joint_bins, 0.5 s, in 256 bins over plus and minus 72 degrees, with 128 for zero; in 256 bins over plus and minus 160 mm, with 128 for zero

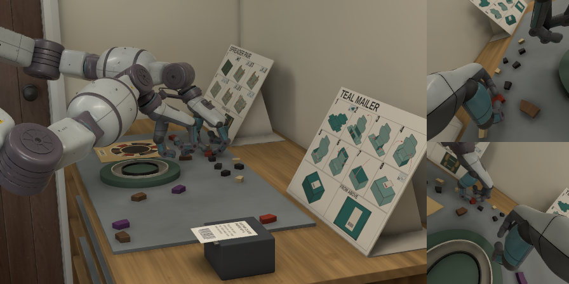R joints 62 19 -64 96 24 -77 52, 723 90 953, 4 1 -100, 97 22 4, 4, tips 24 40 133, 27 75 135, 9 54 92. L joints 66 42 -62 74 72 -50 -11, 830 268 909, 0 1 -100, -83 56 0, 6, tips 24 -37 133, 27 -74 135, 8 -53 90. Torso joints 554. Base. Camera 610 -1756 1506, 11 96 -27, 99 -12 -2

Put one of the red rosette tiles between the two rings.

143 128 128 86 187 159 41 10 128 128 128 128 128 128 128 128 129 128 136 129 149 126 119 138 0 128 128 128 128 128 128 128 128 123 128 128 128 128
